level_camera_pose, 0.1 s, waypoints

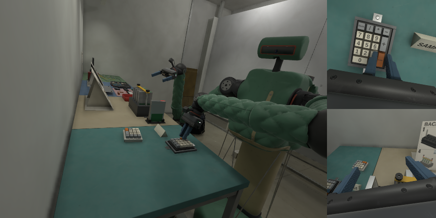R -19 95 1053, -73 35 -59, -66 -12 74, 110. L 157 346 735, -32 94 -15, -41 0 91, 20. Base. Camera 391, 4 28 96, 99 -15 0
R495524513427535441434488574110 L539586434468594485459500591020 B500500500

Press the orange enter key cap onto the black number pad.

L539586434468593485459500591021
